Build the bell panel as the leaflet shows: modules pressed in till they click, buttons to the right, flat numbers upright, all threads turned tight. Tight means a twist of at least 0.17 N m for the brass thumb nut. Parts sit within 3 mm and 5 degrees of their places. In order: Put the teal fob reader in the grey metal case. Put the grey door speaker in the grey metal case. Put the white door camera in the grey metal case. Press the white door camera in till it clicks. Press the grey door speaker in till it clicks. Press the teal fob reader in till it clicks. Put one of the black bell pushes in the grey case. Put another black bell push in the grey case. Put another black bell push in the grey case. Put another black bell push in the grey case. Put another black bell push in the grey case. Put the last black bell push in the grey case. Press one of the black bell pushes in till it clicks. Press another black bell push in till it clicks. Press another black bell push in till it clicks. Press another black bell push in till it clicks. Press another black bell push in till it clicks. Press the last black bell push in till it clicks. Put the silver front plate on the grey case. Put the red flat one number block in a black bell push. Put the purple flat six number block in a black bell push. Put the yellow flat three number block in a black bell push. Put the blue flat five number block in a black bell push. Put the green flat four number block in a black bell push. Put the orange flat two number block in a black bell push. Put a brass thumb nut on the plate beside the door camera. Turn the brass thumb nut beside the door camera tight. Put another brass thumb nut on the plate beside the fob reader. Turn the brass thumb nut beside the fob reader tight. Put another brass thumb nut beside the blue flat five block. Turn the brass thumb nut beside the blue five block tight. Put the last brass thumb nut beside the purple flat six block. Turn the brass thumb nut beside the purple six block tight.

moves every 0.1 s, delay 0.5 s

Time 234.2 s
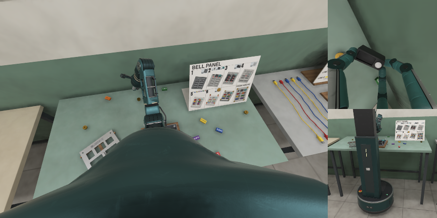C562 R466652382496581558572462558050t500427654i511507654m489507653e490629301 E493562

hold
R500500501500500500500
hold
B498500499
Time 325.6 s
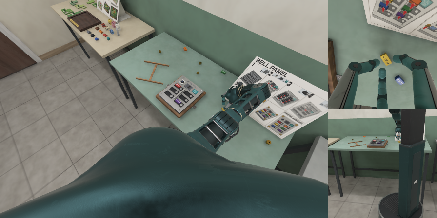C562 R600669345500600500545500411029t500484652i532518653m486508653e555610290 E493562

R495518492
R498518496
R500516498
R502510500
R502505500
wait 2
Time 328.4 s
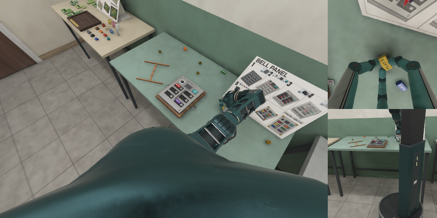C562 R599675343500600500546500411022t500483653i521512652m486508653e554613288 E493562

R458501530499454499500
R462506532501454495500
R467507532504454492500
R473505532506454490500
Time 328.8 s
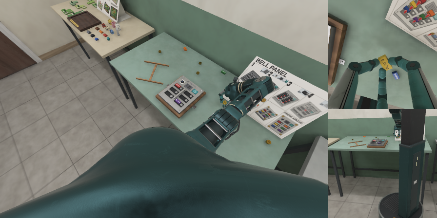C562 R593661347499600499571500430022t500483653i521512652m486508653e555609292 E493562

R479503531507453489500
R482500529507452489500
R482499527507452489500
R480499523505451490500
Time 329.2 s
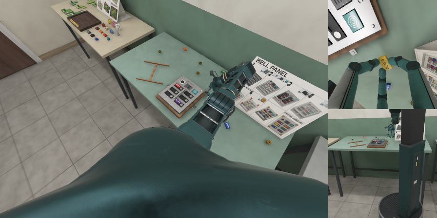C562 R577661359505600500599495489022t500483653i521512652m486508653e550598305 E493562

R478500519502450492500
R476498514498451493500
R474498509495451494500
R470500503492451496500
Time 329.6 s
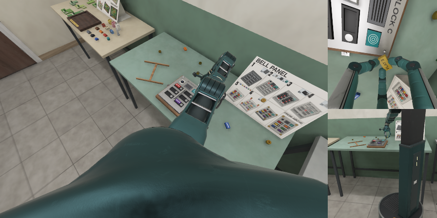C562 R568662372515597517583478552022t500483653i521512652m486508653e542591315 E493562

R468501499489451497500
R464500496486452498500
R460497495485453498500
R455494498485455497500
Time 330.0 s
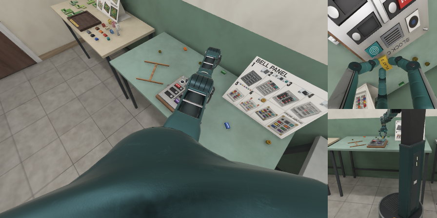C562 R559662379509596527526471592022t500483653i521512652m486508653e533591320 E493562

R450493501487457497500
R450494507493462497500
R455501509498468499500
R469507508501473500500
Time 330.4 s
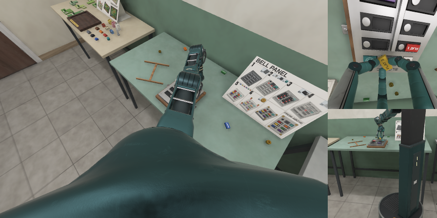C562 R545662379498599513459487590022t500483653i521512652m486508653e522592324 E493562

R483511506502478500500
R494509503502486500500
hold
R500500500
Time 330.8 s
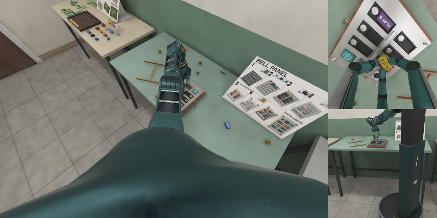C562 R525660379500600498415501553022t500483653i521512652m486508653e507597325 E493562

hold
hold
hold
hold
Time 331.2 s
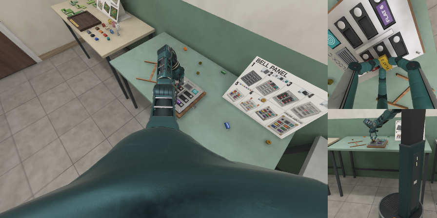C562 R519663382500600499404500528022t500483653i521512652m486508653e500605321 E493562

R499504498501500498500
R498508496501500497500
R497510496501500497500
R498509499
R500508499
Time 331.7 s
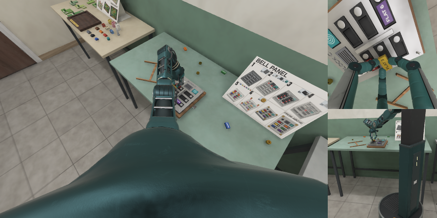C562 R519663382500600500404500528022t500483653i521512652m486508653e500606321 E493562

R501506500
hold
R500501500
Ri498499500m501500500
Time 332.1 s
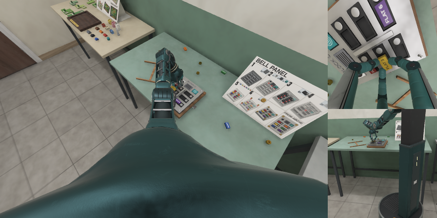C562 R518666381503600501404503528022t500483653i521512652m486508653e499608319 E493562

Rt500502499
Rt500503499i496498500
Ri493496499
Rt500503499i491495497m501499500
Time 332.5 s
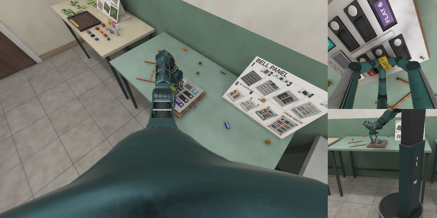C562 R518668381503600501404503528022t500483653i521512652m486508652e499609319 E493562

Ri489494495
Rt500497500i508505500m498501500
Rt500495500i513507500m497502500
Rt500493500i513508501m496502500
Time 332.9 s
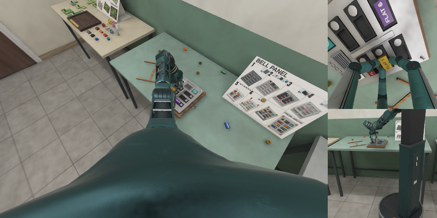C562 R518668381503600501404503528022t500484652i523513654m486508652e499609319 E493562

Rt500498500i507504500m495503500
Rt500502500i501501501
R499501500i498499501m498501501
Ri496498502m501500502
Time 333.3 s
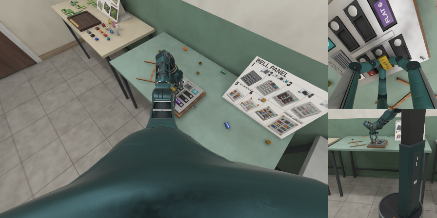C562 R518668381503600501404503528025t500483652i525515654m486508652e499609319 E493562

Rt500501500i494497502m503498501
Ri493496501m505497500
Ri493496499m507496499
Rt500501500i495497498m508495498
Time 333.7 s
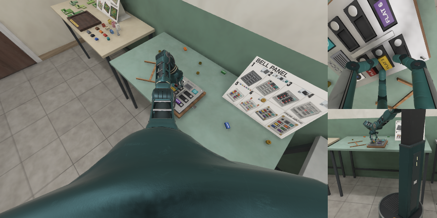C562 R518668380503600501404503528035t500481652i532518654m482511652e499609319 E493562

Rt500502500i500500497m507496497
Rt500501500i505503498m505497497
Ri509505499m501499497
Rt500499500i505503501m498501498
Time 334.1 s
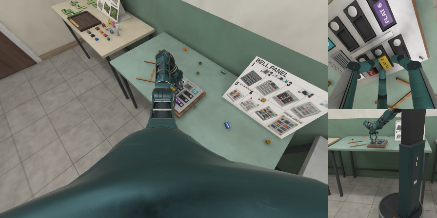C562 R518668381503600501404503528029t500481653i527516656m484509653e499609319 E493562

Rt500498500i502501501m494504499
Rt500497500i499499501m491505501
Rt500496501i498499501m491505504
Ri497498502m499501503
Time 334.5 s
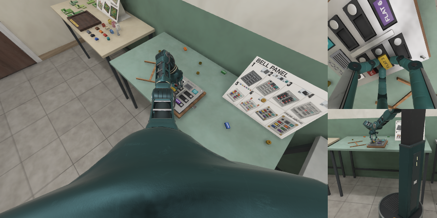C562 R518668381503600501404503529024t500483652i527515653m489507651e499609319 E493562

Rt500500501m503498501
Rt500502500m508496500
Ri498499500m511494499
R501502501t500502499i498499498m505497499
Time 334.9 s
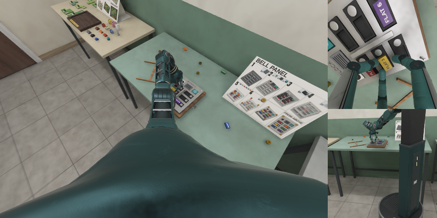C562 R518668380503600501404503528033t500481652i530517654m482511651e499609319 E493562

Ri499500497
R501501500i501501497m498501498
R501499500i502501500m495503499
R501495500i502501501m492504499
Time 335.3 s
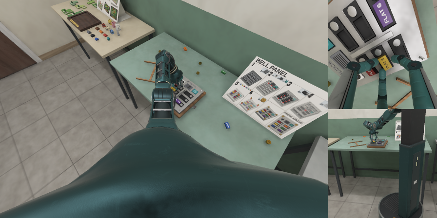C562 R518668381503600501404503528030t500481653i529517656m484509653e499609319 E493562

R500491501m496503501
R500489501m500500501
R500489500
R500491500i501500499m503498500
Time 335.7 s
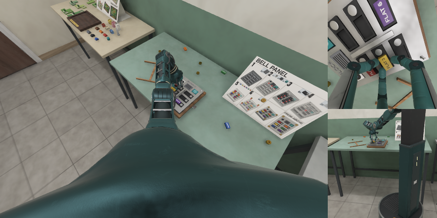C562 R518668380503600501404503528027t500482652i528516653m487508651e499609319 E493562

Rm502499500
hold
hold
Rt500511499i491495499m510494499
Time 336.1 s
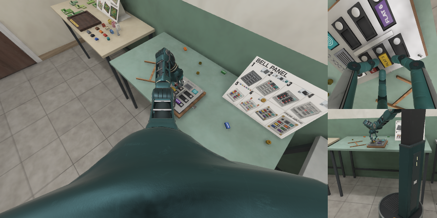C562 R518664381503600501404503528031t500482652i529517654m482510652e499609319 E493562

Ri492495502
Ri492495502
Ri491495501
Ri489493499
Ri487493498
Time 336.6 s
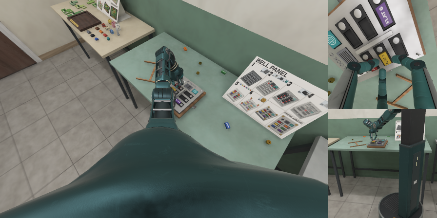C562 R518663381503600501404503528030t500482652i530517653m484509652e499608319 E493562

Ri489493497
hold
hold
R504498503499493501500
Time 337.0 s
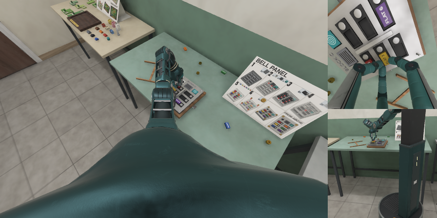C562 R518663381503600501404503528010t500492652i520512655m493504652e499608319 E493562

R508497507499485502500
R510496509499482502500
R509498508499483502500
R506502506500489501500
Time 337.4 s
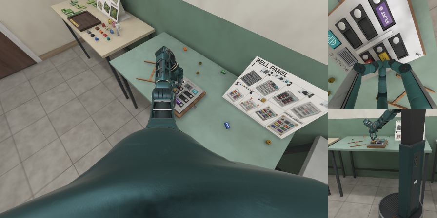C562 R518663381503600501404503528001t500492652i508505652m493504652e499608319 E493562

R502507502
R500510500
R499509500
R500506500
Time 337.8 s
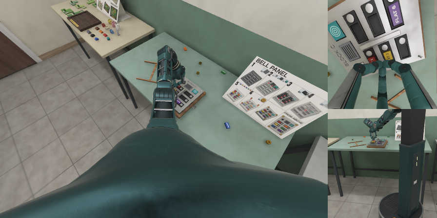C562 R521662383501600500401501512000t500492652i508505652m493504652e500608319 E493562

R500504500
R499502499
R498501498
R497500497
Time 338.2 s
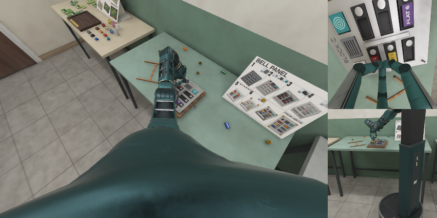C562 R522664384500600500400500503000t500492652i508505652m493504652e501609319 E493562

R497499497
R497500497
R497500498
R497500497
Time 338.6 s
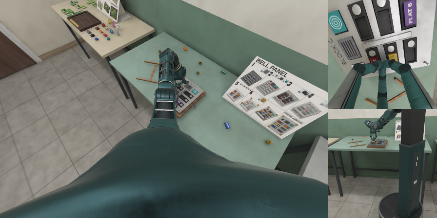C562 R522666384500600500400500503000t500492652i508505652m493504652e501609319 E493562

R497500497
hold
hold
R500496500
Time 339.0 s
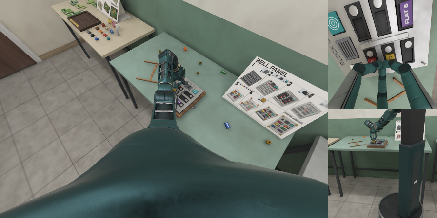C562 R521666383500600500400500503000t500492652i508505652m493504652e501611318 E493562

R500492500
R500488500
R499488502
R494490511
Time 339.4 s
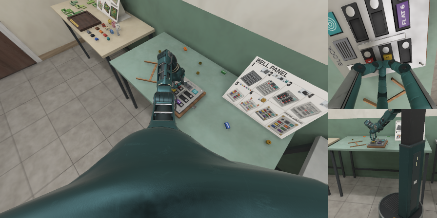C562 R520666382500600500400500503000t500492652i508505652m493504652e500612317 E493562

R489493519
R491496516
hold
hold
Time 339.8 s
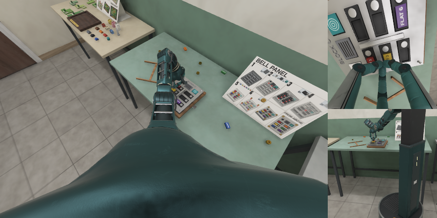C562 R520663382500600500400500503000t500492652i508505652m493504652e500612317 E493562

hold
hold
R500500500
hold
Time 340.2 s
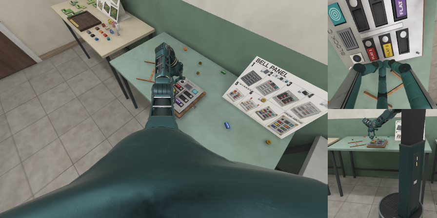C562 R517660387500600500400500503000t500492652i508505652m493504652e499603322 E493562

hold
hold
R508500493500501501500t500496501i503502500m497502501
R518500486499503501500t500490501i508504500m492505501
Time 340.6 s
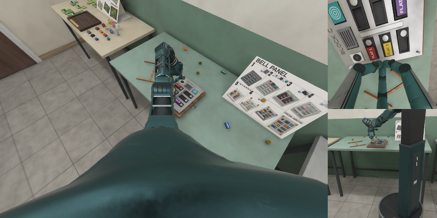C562 R517660388500600500400500503000t500492652i508505652m493504652e498603322 E493562

R530500476499506500500t500485500i512507500m488507500
R539498469500508500500t500483500i515509500m485509500
R544499463500510500500t500484500i515509500m485509500
R545499461500512500500
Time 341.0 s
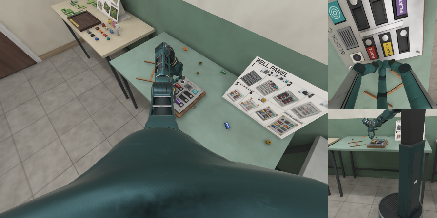C562 R517660388500600500400500503000t500492652i508505652m493504652e499603322 E493562

R546500461500513500500
R546500462500513500500
R547500462500513499500
R547500462500513499500
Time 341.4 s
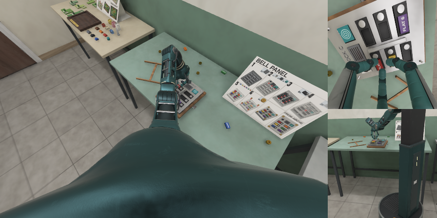C562 R528660379500600500401500510027t500477652i519511652m482511652e505613316 E493562

R547500463500513499500
R548500464500512499500
R548500464499513499500
R548500464499514500500
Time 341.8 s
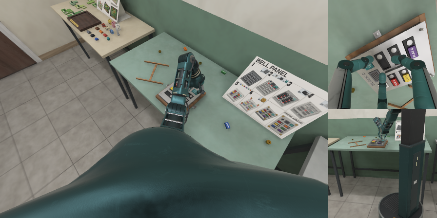C562 R547659363499600501404499528050t500467653i529517652m471517652e514622307 E493562

R547499463499515500500
R546500462499515500500
R545501461500517500500
R543504461500517500500
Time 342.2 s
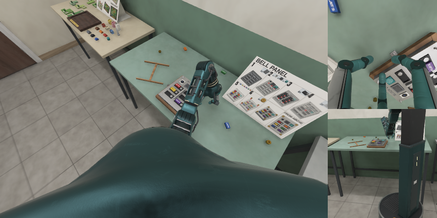C562 R566659347501600501411500545050t500467653i529517652m471517652e524626299 E493562

R537511466500515500500
R529518474499511500500
R517521485499506500500
R506519495
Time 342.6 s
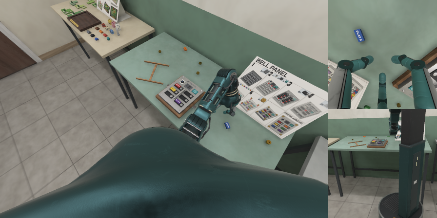C562 R586659332500600500422500563050t500467653i529517652m471517652e534625294 E493562

R500512500500501499500
hold
R500500500
hold
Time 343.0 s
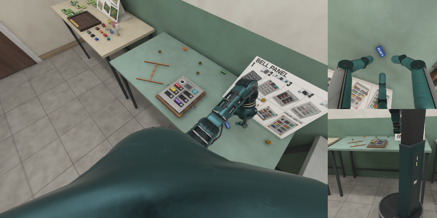C562 R601664318499600500437499578050t500467653i529517652m471517652e543623288 E493562

hold
hold
Rt500511500i503502500m509495500
Rt500516500m510494501
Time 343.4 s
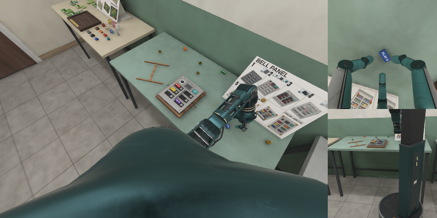C562 R603669316500600500439500579050t500467653i529517652m471517652e544623287 E493562

Rt500515500m510494501
Rm509495499
hold
hold
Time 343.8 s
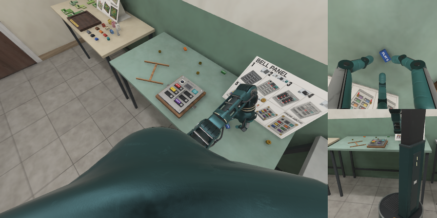C562 R603669316500600500439500579050t500467653i529517652m471517653e544623287 E493562

Rm502499500
hold
hold
R501507499
